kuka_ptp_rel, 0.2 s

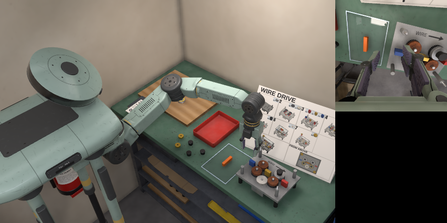R joints -6 109 88 81 71 95 -93, 681 -342 146, -1 0 -100, 28 -96 -1, 50. Torso joints 616. Camera -168 -1031 1335, 42 62 -66, 77 -63 -10

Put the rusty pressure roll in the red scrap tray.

PTP_REL {A1 7.91, A2 -0.96, A3 2.33, A4 -9.94, A5 1.22, A6 0.67, A7 2.35}
